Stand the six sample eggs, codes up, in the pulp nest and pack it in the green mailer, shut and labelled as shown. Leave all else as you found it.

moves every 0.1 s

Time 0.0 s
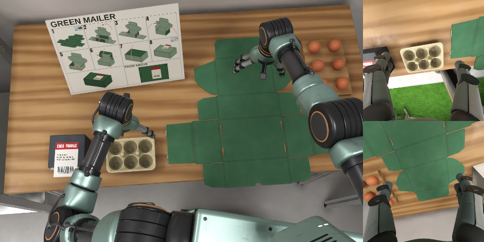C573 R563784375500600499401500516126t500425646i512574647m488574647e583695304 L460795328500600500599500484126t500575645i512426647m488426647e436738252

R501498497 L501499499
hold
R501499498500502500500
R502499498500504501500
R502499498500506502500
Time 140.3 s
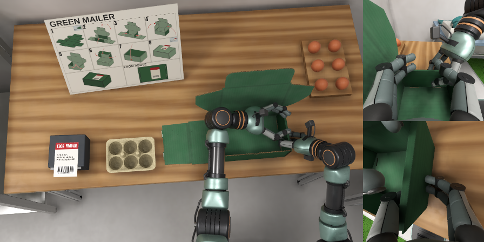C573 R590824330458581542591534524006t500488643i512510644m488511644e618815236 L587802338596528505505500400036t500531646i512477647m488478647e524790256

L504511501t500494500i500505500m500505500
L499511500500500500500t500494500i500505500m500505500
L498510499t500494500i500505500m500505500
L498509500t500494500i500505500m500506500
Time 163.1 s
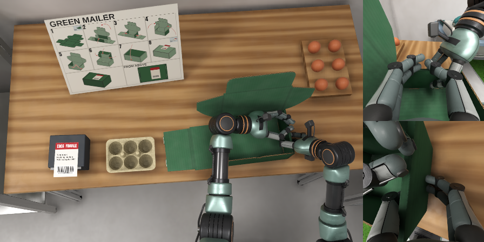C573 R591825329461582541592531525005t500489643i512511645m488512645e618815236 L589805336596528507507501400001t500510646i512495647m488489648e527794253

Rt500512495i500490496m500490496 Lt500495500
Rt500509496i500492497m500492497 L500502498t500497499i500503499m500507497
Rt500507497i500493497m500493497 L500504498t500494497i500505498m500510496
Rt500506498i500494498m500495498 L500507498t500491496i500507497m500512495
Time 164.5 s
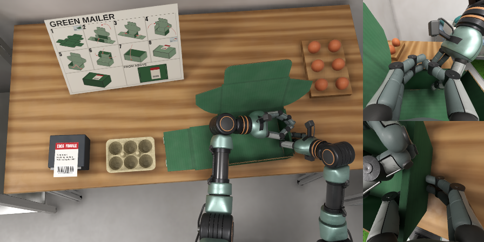C573 R591825329461582541592531525006t500488644i512512645m488512645e619815236 L590806337596526508507503400000t500505644i512497646m488494647e527794253

hold
Rt500518491i500486494m500486494 L499516497
Rm500486495
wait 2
Rt500509496i500493497m500493497
Rt500501500i500499500m500500499
Rt500499500i500501500m500502500
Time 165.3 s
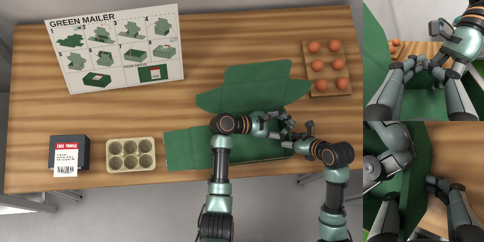C573 R591825329461582541592531525007t500488644i512512645m488513645e618815236 L590806337596526508507503400000t500505644i512497646m488494646e527793253

Rt500497500i500503500m500503500
hold
R500502500500500500500
hold
hold
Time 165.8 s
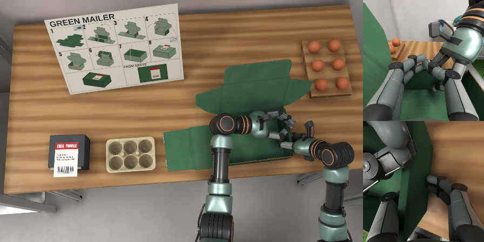C573 R591826329461583540592531525012t500485644i512515645m488515645e618815236 L590806337596526508507503400000t500506644i512497646m488494646e527793253

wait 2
L498513497
Rt500500499 L498509496
L498505497
Ri500499500m500499500 L498501497
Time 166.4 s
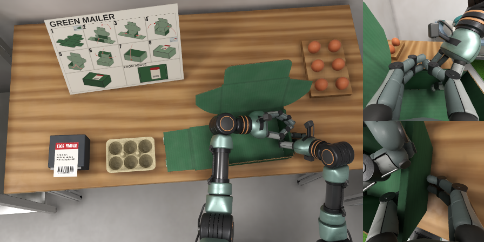C573 R591826329461583540592531525013t500485643i512515645m488515645e618815236 L589806337596527507507501400000t500506644i512497646m488494647e527794253

L498496497
L498493497
L498492498
Rt500501500 L499494498
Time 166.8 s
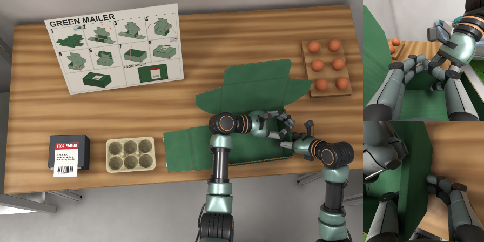C573 R591826329461583540592531525013t500484643i512514645m488515645e618815236 L589804336596528507507500400000t500506645i512497646m488496646e527794253

hold
Rt500501501
hold
Rt500496502i500499502m500499502
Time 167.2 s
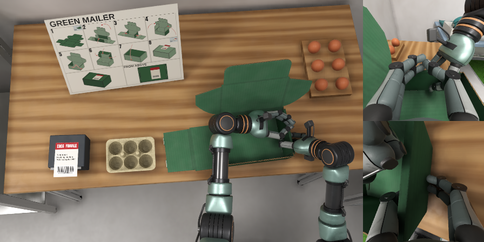C573 R591826329461583540592531525013t500484645i512514645m488515645e618815236 L589804336596528507507500400000t500506645i512497646m488496646e527794253

hold
Ri500501501m500503501
Rt500511496i500496498m500496498
Rt500521491i500490495m500488495
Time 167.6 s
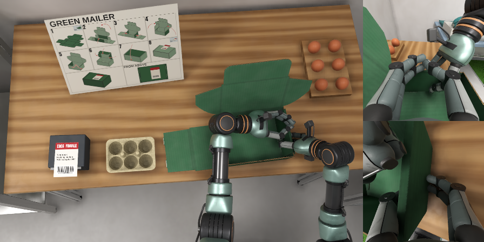C573 R591826329461583540592531525012t500485645i512514646m488514646e618815236 L589804336596528507507500400000t500506645i512497646m488496646e527794253

Rt500527487i500484492m500482492
Rt500518491i500484492m500483492
Rt500517492i500483493m500482492
Rt500512495i500487496m500486495
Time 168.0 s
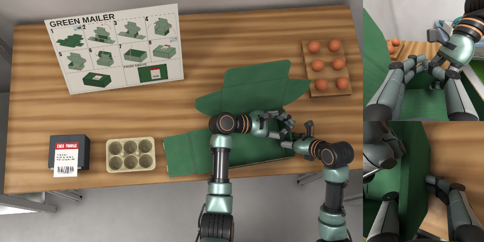C573 R591826329461583540592531525005t500490643i512511645m488513645e618815235 L589804336596528507507500400000t500506645i512497646m488496646e527794253

Rt500510496i500489497m500488496
Ri500490496
Rt500512495
Rt500513494i500489495m500487495
L500501499
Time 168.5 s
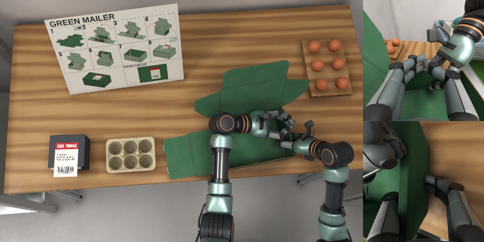C573 R591826329461583540592531525006t500489644i512511645m488513646e618815235 L589804336596528507507500400000t500506645i512497646m488496646e527794253

L500506499500499500500
L500509499
L499511499500499500500
L499509499500499500500
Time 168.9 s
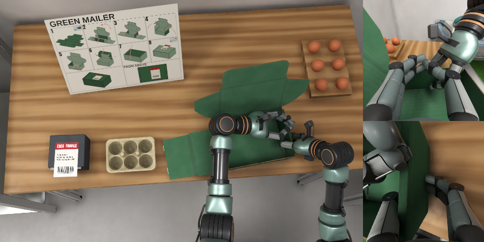C573 R591826329461583541592531525006t500489644i512511645m488513646e618815235 L589806336596527508508500400000t500506645i512497646m488496646e527795252

Rt500514494i500487494m500486494
Rt500516492i500485493m500484493
Rt500518491i500484492m500482492
Rt500519490i500483491
Rt500516492i500485493m500484493 L499509498
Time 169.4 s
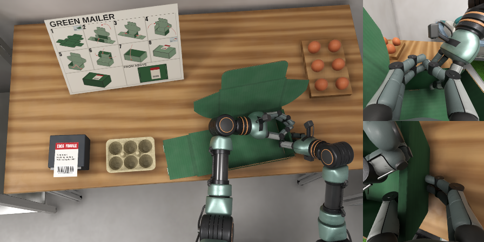C573 R591826329461583541592530525005t500489644i512510645m488512646e618815236 L589806336596527509509501400000t500506645i512497646m488497646e527795252

Rt500514494i500487494m500486494 L499511498
Rt500512495i500489495m500487495 L499512498
Rt500511496i500490496m500488496 L499514498
Rt500510496m500489496 L499515498
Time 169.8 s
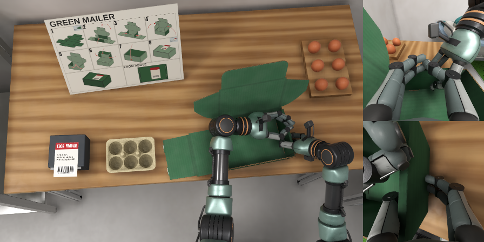C573 R591826329461583541592530525006t500489644i512511645m488513646e618815236 L589806336596526509509502400000t500506645i512497646m488497645e527795252

Ri500491496
Rt500509496m500489496
Rm500490496
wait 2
Rt500504498i500495498m500495498
Rt500499500i500499500m500499500
Rt500499500i500501500m500501500
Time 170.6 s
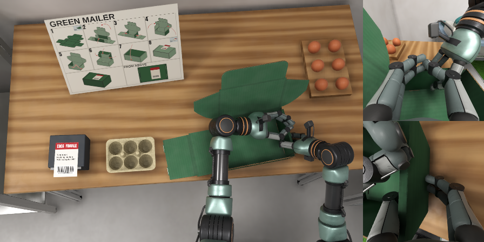C573 R591826329461583541592531525007t500488644i512511646m488513646e618815236 L589806336596526509509502400000t500506645i512497646m488497645e527795252

Rt500498500i500503500m500503500
Rt500497500i500504500m500504500
Rt500491500i500508500m500508500
Rt500486500i500512500m500512500
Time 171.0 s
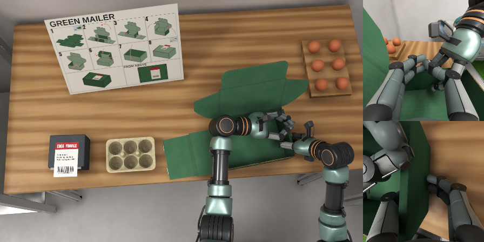C573 R591826329461583541592531525016t500483645i512516646m488518646e618815236 L589806336596526509509502400000t500506645i512497646m488497645e527795252

Rm500509500
Rt500493500
Rt500498501i500504501
hold
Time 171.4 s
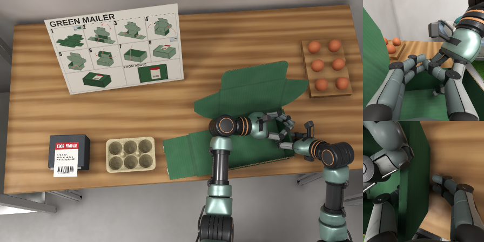C573 R591826329461582541592531525037t500472645i512527647m488527646e619815236 L589806336596526509509502400000t500506645i512497646m488497645e527795252

hold
R500498500
R500495500
R502484496
R505467487
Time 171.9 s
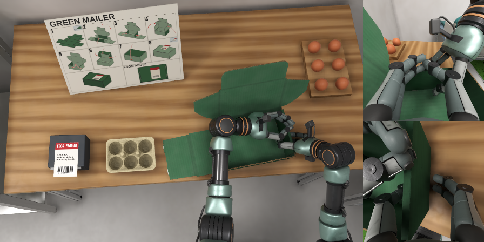C573 R591823328461582541592531525037t500472646i512527647m488527646e618814236 L589806336596526509509502400000t500506645i512497646m488497645e527795252

R507454482
R507449483
R511461491501493498500t500492500i500508500m500508500
R517481500504482496500t500483500i500516500m500517500
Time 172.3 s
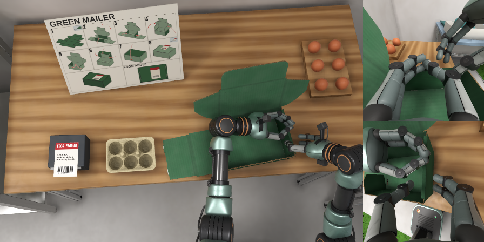C573 R594806322461582541591531526038t500472646i512527647m488527646e620812242 L589806336596526509509502400000t500506645i512497646m488497645e527795252

R523499507506473495500t500476500i500523500m500524500
R524506510507470495500t500476500i500525500m500525500
R521509511507469495500
R515513512507470496500i500509499 L499514498
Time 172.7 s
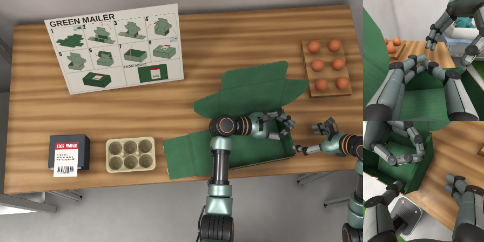C573 R603805325452582530573519565094t500444646i512555647m488555647e639808248 L589806336596526509509502400000t500506645i512497646m488497645e527795252

R508517512506470498500
R502521512507469499500
R496522512507469501500
R493522511507470503500
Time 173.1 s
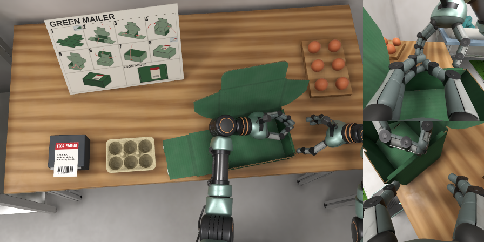C573 R605813329443581515538511592099t500442646i512558647m488558647e643805252 L589806336596526509509502400000t500506645i512497646m488498645e527795252

R491521510506471506500
R491522510507470508500
R492521510507473510500
R492520509507475513500
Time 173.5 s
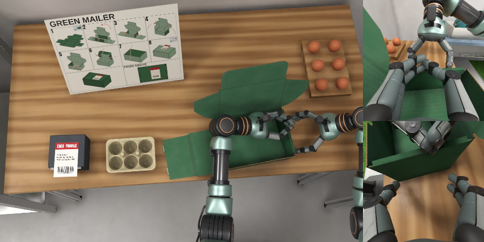C573 R601821333434575498502504600099t500441646i512558647m488558647e641799259 L589806336596526509509502400000t500506645i512497646m488498645e527795252

R493517508505480512500
R496510505503489508500
hold
hold
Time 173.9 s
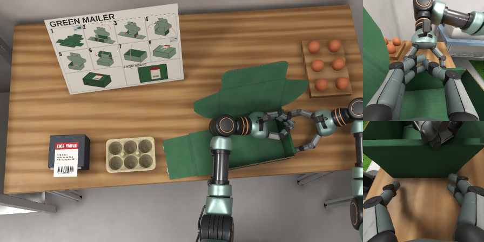C573 R599826335425565486479497598099t500441646i512558647m488558647e640794264 L589806337596526509509502400000t500506645i512497646m488498645e527795252

R501501500500500499500
R500501500
hold
Rt500498499i500501500m500501500
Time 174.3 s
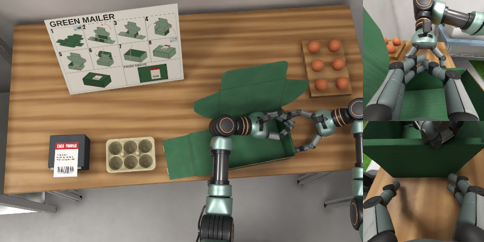C573 R599826335426565486479497598099t500441646i512558647m488558647e640794264 L589806336596526509509502400000t500506645i512497646m488498645e527795252

Rt500490498i500510499m500510499
Rt500474493i500525494m500525494
Rt500464485i500533488m500537486
Rt500468483i500531486m500534483
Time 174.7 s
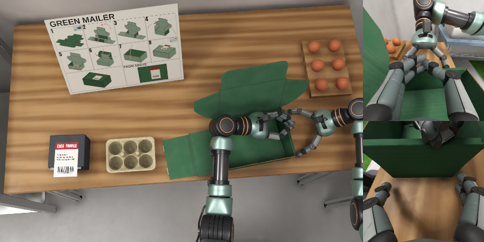C573 R599826335426566486479497598126t500418640i512579642m488581642e640794264 L589806336596526509509502400000t500506645i512497646m488498645e527795252

Ri500523487
Rt500491492
hold
Ri500502498
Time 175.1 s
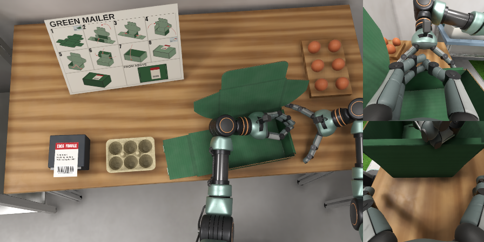C573 R599826335426566486479497598126t500399626i512602630m488602629e640794264 L589806336596526509509502400000t500506645i512497646m488498645e527795252

R497500499
R486502497501499500500
R478503494t500506505i500493504m500494504
R479502495t500512510i500487508m500487508
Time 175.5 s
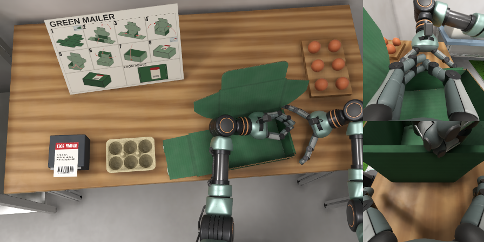C573 R594827333426566486478496597126t500399627i512601630m488601630e637796263 L589806336596526509509502400000t500506645i512497646m488498645e527795252

R485501497t500512510i500487508m500487508
R489501498t500511509i500488508m500488507
R491501498501499501500t500511508i500502499m500490507
R493501498t500512508m500488508
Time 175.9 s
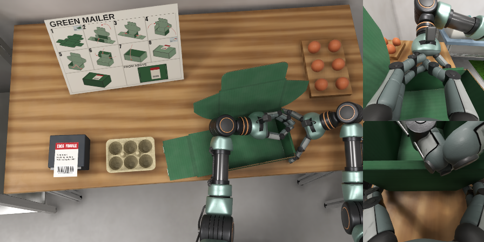C573 R590827332426566486478496598126t500412638i512593635m488586639e634797262 L589806336596526509509502400000t500506645i512497646m488498645e527795252

Rt500500499i500502498m500489507
R496500500500500500500t500505503i500496503m500497501 L499514498
Rt500511505i500490506m500493502
R497500499t500520509i500486508m500489504
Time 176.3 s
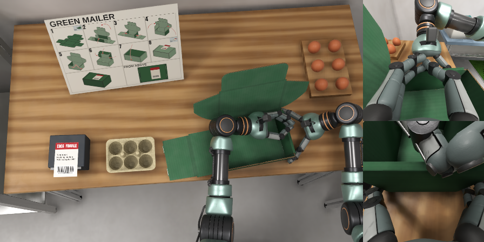C573 R589827332426566486478496598126t500412638i512594634m488585640e634798261 L589806336596527509509502400000t500506645i512497646m488498645e527795252

Rm500488505
Rm500487506
hold
hold
Rt500521508i500487507m500484506 L499515498
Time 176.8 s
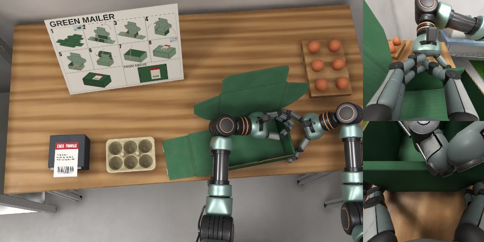C573 R589827332426565486478496598126t500415639i512592635m488584640e634798261 L589806336596527509509502400000t500506645i512497646m488498645e527795252

Rt500526510i500484509m500481508 L499516498
Ri500483509m500480508
hold
Rt500526509m500479507
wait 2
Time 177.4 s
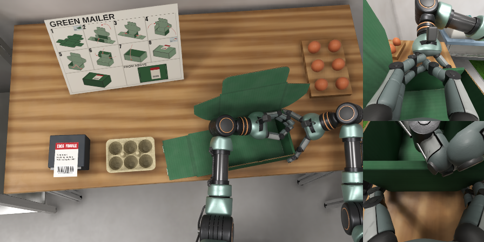C573 R589827332426565486478496598126t500416639i512590635m488584640e634797261 L589806337596526509509502400000t500506645i512497646m488499644e527795252

R497500500t500513506i500492505m500490505
Rt500499500i500500501m500500501
R498499500t500498499i500502499m500502499
R500497501t500498498i500502499m500502498
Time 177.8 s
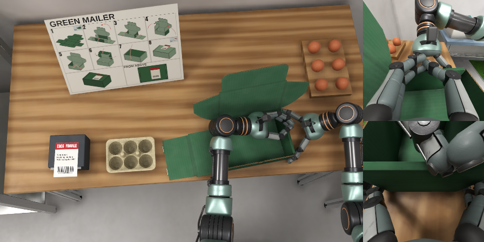C573 R589827332426565486478496598126t500413638i512594634m488586639e634798261 L589806337596526509509502400000t500506645i512497646m488499644e527795252

R507492502t500498497i500502498m500503497
R514487503t500491493i500507496m500511493 Lm500499501
R521486501498501499500t500486488i500509494m500516490
R522488500496503499500t500488490i500507496
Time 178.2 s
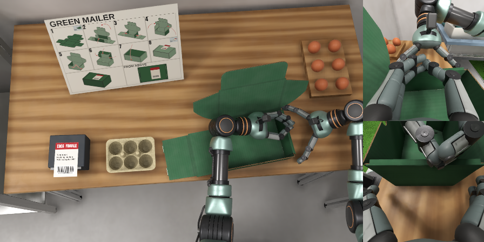C573 R595822333426566486479498598126t500402629i512602629m488598631e637796263 L589806336596526509509502400000t500506645i512497646m488498645e527795252

R514493500496503500500t500493494
R506498500
hold
hold
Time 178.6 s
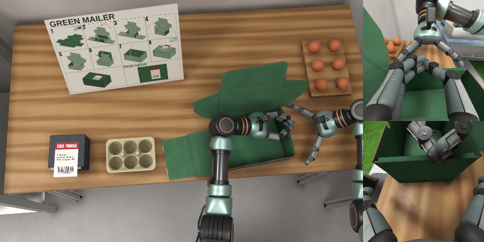C573 R598821332426565486481500598126t500398626i512603628m488602629e640796263 L589806336596526509509502400000t500506645i512497646m488498645e527795252

Ri500499500
hold
R500502502
hold
hold
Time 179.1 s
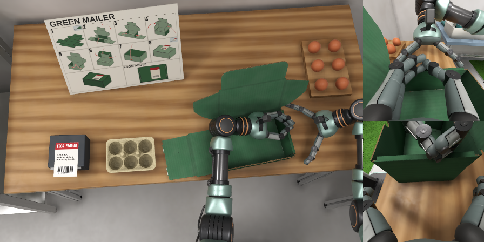C573 R598822333426565486481500598126t500398626i512601629m488602629e640795263 L589806336596526509509502400000t500506645i512497646m488498645e527795252

hold
Rt500501501i500501500m500499501
Rt500506505i500495504m500494505
Rt500515512i500485511m500484511
Rt500522517i500476515m500477515
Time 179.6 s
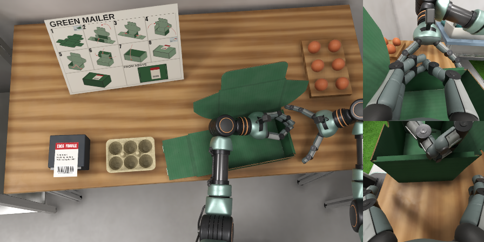C573 R598821333426565486481500598126t500407633i512593636m488593636e640795263 L589806336596526509509502400000t500506645i512497646m488498645e527795252

Rt500521515i500478513m500478513
Ri500485508m500485508
hold
Lm500499501
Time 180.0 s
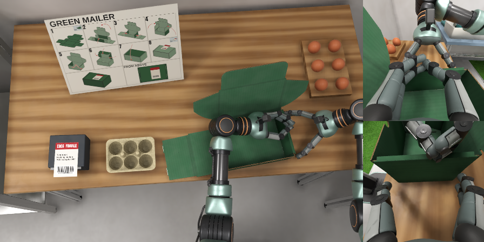C573 R598821333426565486481500598126t500425646i512575646m488575646e640795263 L589806336596526509509502400000t500506645i512497646m488498645e527795252

hold
R501499500499502498500t500507500i500492501m500492501
R504495499496507494500t500512499i500487500m500487500
R506491497493511491500t500511500i500488500m500488500
R507489496493513490500t500509499i500490499m500490499 Lt500499499
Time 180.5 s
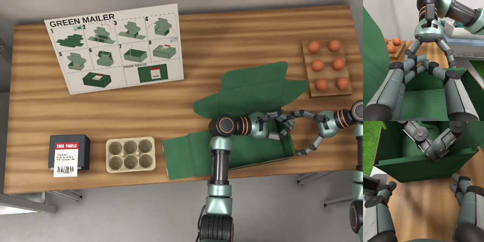C573 R599820332429570489490506599110t500436646i512563647m488562647e640797262 L589806336596526509509502400000t500506645i512497646m488498645e527795252

R507489496493514490500t500507500i500489500m500489500
R508489496493516491500t500506500i500488500m500488500
R508489497494516492500t500506500i500488500m500488500
R507489496495516493500t500507500i500488500m500488500
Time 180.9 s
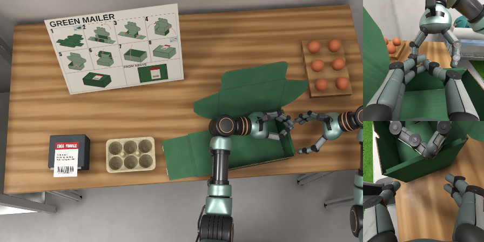C573 R602816331436577495510514598091t500443646i512551647m488551647e641799259 L589806336596526509509502400000t500507644i512497646m488498645e527795252

R506489496495517494500t500507500i500488500m500488500
R505489495496517495500t500508500i500488500m500488500
R503488495496517496500t500509500i500488500m500488500
R501489493496518496500t500509500i500488500m500488500 Lt500498500
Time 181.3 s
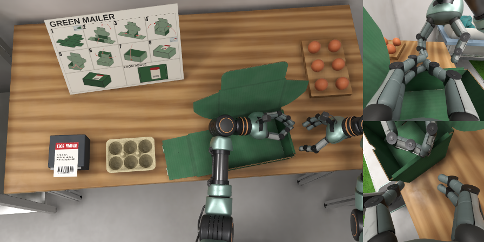C573 R605810328444583506538519591065t500453646i512535647m488535647e642801256 L589806336596526509509502400000t500507644i512497646m488498645e527795252

R499489493496518497500t500509500i500495500m500495500
R496490493497518498500t500510500i500495500m500495500
R493491493498518499500t500512500i500496500m500496500
R491492493498518500500t500512500 Lt500498499
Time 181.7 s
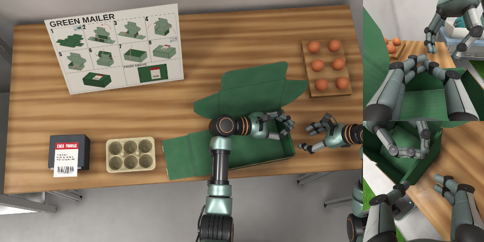C573 R603806325450585517561520576046t500465646i512528647m488528647e639805253 L589806336596526509509502400000t500507645i512497646m488498645e527795252

R490494493497518501500t500503499i500496499m500495499
R489495493498519501500t500502500i500499500m500499500
R488496494498518502500t500502500
R488496494498518502500
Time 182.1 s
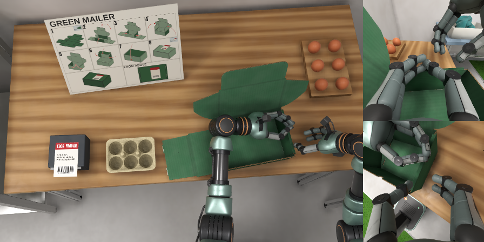C573 R599803323454585528579524557038t500470646i512526646m488525647e632808249 L589806336596526509509502400000t500507645i512497646m488498645e527795252

R488497494498519503500m500501500
R488497494499518503500t500501500
R489505497499515503500
R491525505499508502500
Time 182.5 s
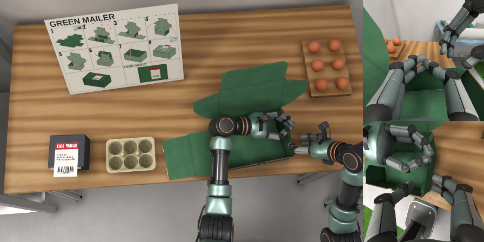C573 R594803320459583537589528535036t500472646i512526647m488526647e621811244 L589806336596526509509502400000t500507645i512497646m488498645e527795252

R493539511
R495536512
R495527511
R495523511
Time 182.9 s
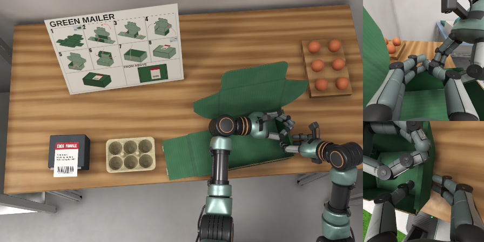C573 R592817325459583537590529533036t500473646i512526647m488526647e619814238 L589806336596526509509502400000t500507645i512497646m488498645e527795252

R497520510
R499516507
R500511503
R500505501
